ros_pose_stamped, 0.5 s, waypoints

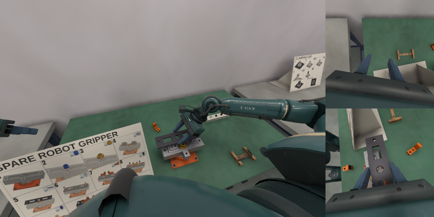R 361 -178 982, 1 56 -83, 100 -1 1, 55. L 467 375 1104, 47 -15 -87, -30 -95 1, 48. Base. Head -17 43. Camera 108 -25 1424, 70 -22 -68, -29 -96 0
right_pose: {position: {x: 0.3605, y: -0.1784, z: 0.9822}, orientation: {x: -0.678, y: -0.674, z: -0.212, w: 0.203}}
right_gripper: {position: 0.0554}
left_pose: {position: {x: 0.4669, y: 0.3753, z: 1.1040}, orientation: {x: 0.956, y: -0.144, z: 0.251, w: 0.042}}
left_gripper: {position: 0.0476}
base: {forward: 0.0000, left: 0.0000, turn_left: 0.000}
head: {pan: -0.299, tilt: 0.749}

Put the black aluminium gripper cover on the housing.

right_pose: {position: {x: 0.3396, y: -0.1914, z: 0.9627}, orientation: {x: -0.680, y: -0.672, z: -0.209, w: 0.207}}
right_gripper: {position: 0.0455}
left_pose: {position: {x: 0.4665, y: 0.3756, z: 1.1041}, orientation: {x: 0.956, y: -0.144, z: 0.251, w: 0.042}}
base: {forward: -0.0003, left: -0.0001, turn_left: 0.000}
